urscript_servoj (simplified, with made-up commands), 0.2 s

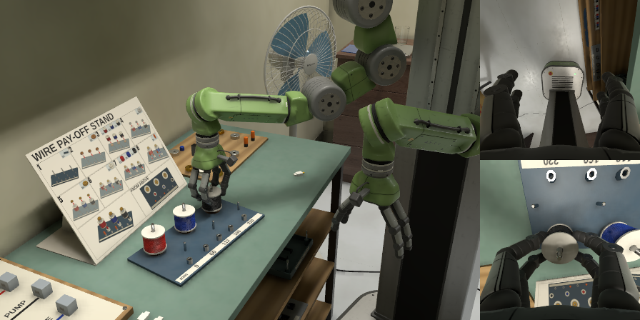R joints 36 -22 71 50 42 -123 1, 401 -429 61, -1 0 -100, 99 11 -1, 38, tips 19 -27 146, 18 27 146, -18 26 146, -18 -26 146. L joints -28 -39 87 59 128 138 -114, 388 35 131, 0 0 -100, 0 -100 0, 126, tips 18 74 147, 18 -74 147, -18 -74 147, -18 74 147. Torso joints 735. Base. Camera 1205 430 748, -65 -61 -45, -67 74 -3
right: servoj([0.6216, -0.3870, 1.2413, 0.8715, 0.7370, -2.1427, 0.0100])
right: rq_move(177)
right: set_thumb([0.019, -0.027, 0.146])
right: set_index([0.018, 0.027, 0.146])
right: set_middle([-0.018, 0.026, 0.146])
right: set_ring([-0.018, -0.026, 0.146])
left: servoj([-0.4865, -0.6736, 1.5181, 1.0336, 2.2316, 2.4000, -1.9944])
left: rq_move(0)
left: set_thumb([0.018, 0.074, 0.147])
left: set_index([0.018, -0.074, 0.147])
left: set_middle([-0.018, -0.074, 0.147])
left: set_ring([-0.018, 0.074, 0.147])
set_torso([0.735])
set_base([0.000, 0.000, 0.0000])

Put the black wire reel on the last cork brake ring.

right: servoj([0.6219, -0.3875, 1.2314, 0.8750, 0.7280, -2.1280, 0.0013])
right: rq_move(207)
right: set_thumb([0.018, -0.010, 0.141])
right: set_index([0.018, 0.003, 0.138])
right: set_middle([-0.018, 0.003, 0.138])
right: set_ring([-0.018, -0.003, 0.138])
left: servoj([-0.4868, -0.6723, 1.5178, 1.0323, 2.2314, 2.4001, -1.9943])
set_base([0.000, 0.000, 0.0002])
